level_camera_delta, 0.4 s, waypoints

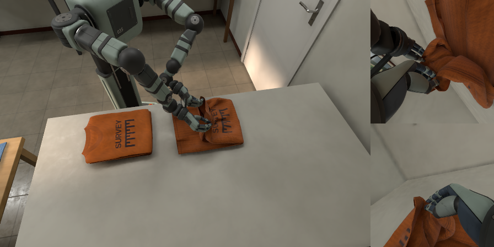R 100 790 504, 92 36 15, 16 0 -99, 1, tips 13 34 103, 17 48 105, 2 47 105, -11 44 103. L 61 793 634, 89 44 15, -16 -1 99, 0, tips 15 -38 102, 18 -51 106, 1 -47 105, -11 -42 102. Base. Camera 1701, -1 84 54, 100 2 0

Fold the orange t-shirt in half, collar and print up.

R497503500500500501499t506535477i499476487m502490495r501500500 L498503499500500500500t503470480i498526487m503511494r500500500 B500500500
